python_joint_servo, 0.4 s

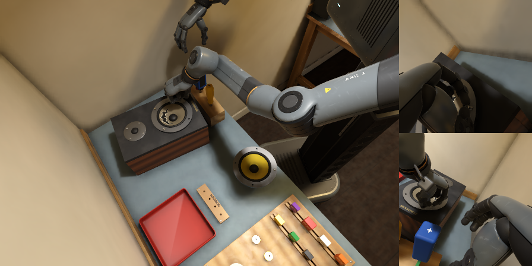R joints -10 38 3 123 52 -65 4, 494 -296 273, 2 25 -97, 96 26 9, 64, tips 16 6 123, 27 87 125, 6 87 125, -16 88 121. L joints 59 6 -84 64 23 -63 86, 591 -143 172, 0 0 -100, -100 8 0, 0, tips 17 -36 107, 25 -55 109, 6 -44 68, -13 -42 61. Torso joints 861. Base. Camera 558 442 928, -2 -48 -87, -98 19 -9
right.servo_j([-0.172, 0.661, 0.045, 2.146, 0.904, -1.143, 0.067])
right.gripper.move(0.064)
right.move_thumb(0.016, 0.006, 0.123)
right.move_index(0.027, 0.087, 0.125)
right.move_middle(0.006, 0.087, 0.125)
right.move_ring(-0.016, 0.088, 0.121)
left.servo_j([1.029, 0.099, -1.463, 1.123, 0.397, -1.094, 1.495])
left.gripper.move(0.000)
left.move_thumb(0.017, -0.036, 0.107)
left.move_index(0.025, -0.055, 0.109)
left.move_middle(0.006, -0.044, 0.068)
left.move_ring(-0.013, -0.042, 0.061)
torso.move(0.861)
base.move(0.000, 0.000, 0.000)

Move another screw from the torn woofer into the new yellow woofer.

right.gripper.move(0.065)
right.move_thumb(0.016, 0.006, 0.124)
right.move_index(0.028, 0.087, 0.125)
left.servo_j([1.041, 0.135, -1.431, 1.200, 0.407, -1.147, 1.480])
left.move_thumb(0.017, -0.039, 0.107)
left.move_index(0.025, -0.051, 0.107)
left.move_ring(-0.013, -0.041, 0.060)
base.move(0.000, 0.000, -0.001)
